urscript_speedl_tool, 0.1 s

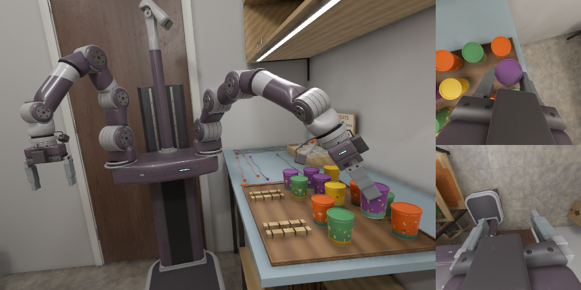R -541 218 676, 0 100 0, -99 0 -17, 94. L 321 220 475, 49 85 -21, -39 -1 -92, 54. Base. Camera 347, -2 20 98, 100 8 0

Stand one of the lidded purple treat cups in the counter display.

speedl(in_tool([0.000, 0.000, 0.000, 0.00, 0.00, 0.00]), a=5) # right
rq_move(0) # right
speedl(in_tool([0.037, -0.133, -0.068, 0.09, 0.00, -0.16]), a=5) # left
rq_move(113) # left
set_base([0.000, 0.000, 0.00])
